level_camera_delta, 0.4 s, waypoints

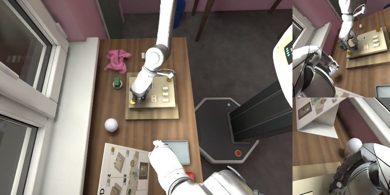R -37 765 310, 0 100 0, -70 0 -72, 14, tips 16 36 134, 27 67 135, 7 65 135, -11 46 60. L 45 583 21, 0 100 0, 51 0 -86, 74, tips 9 10 133, 16 -112 134, 6 -47 80, -11 -43 71. Base. Camera 871, -3 93 37, 100 3 0

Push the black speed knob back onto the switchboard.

R500500500500500500486t499529488i496483493m499486493r500499501 L500500500t500500500i500500500m500501500r500500500 B500500500
